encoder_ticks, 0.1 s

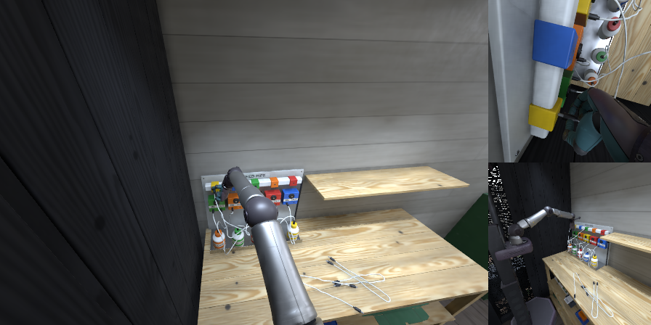R joints -8 67 1 35 29 58 111, 814 225 399, 43 84 -34, -7 -34 -94, 1, tips 16 35 106, 18 57 108, 6 45 63, -10 42 56, -22 41 51. Torso joints 917. Base. Camera 32 143 1011, 87 -11 -47, -13 -99 0
1956,2814,2056,2444,2374,2703,3309,1,16,35,106,18,57,108,6,45,63,-10,42,56,-22,41,51,917,0,0,2048

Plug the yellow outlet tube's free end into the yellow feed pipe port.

1955,2854,2045,2356,2368,2764,3355,0,20,55,93,23,37,93,6,45,63,-10,41,57,-21,41,51,917,0,0,2048
